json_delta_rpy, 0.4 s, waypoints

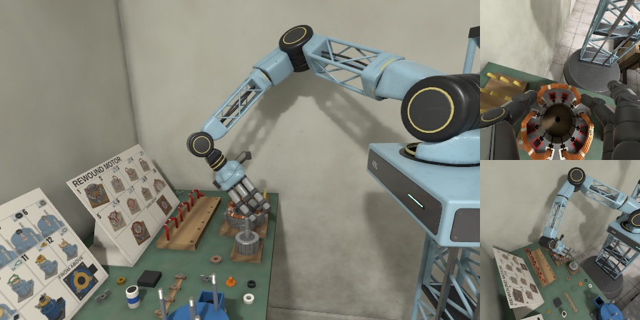R 488 -270 859, -64 -12 -76, -18 98 0, 77, tips 0 -53 176, 30 95 177, 0 47 178, -30 95 176. Base. Camera 438 639 1292, 10 -95 -30, -99 -10 -4

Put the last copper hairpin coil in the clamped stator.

{"arm": {"position": {"x": -0.2, "y": -1.0, "z": -10.5}, "rotation": {"roll": 0.0, "pitch": -0.1, "yaw": 0.0}, "grip": 0.41, "thumb": {"thumb_x": 0.0, "thumb_y": 13.3, "thumb_z": -1.1}, "middle": {"middle_x": 0.0, "middle_y": -18.1, "middle_z": -2.6}}, "base": {"forward": 0.1, "left": 0.0, "turn_left": 0.0}}
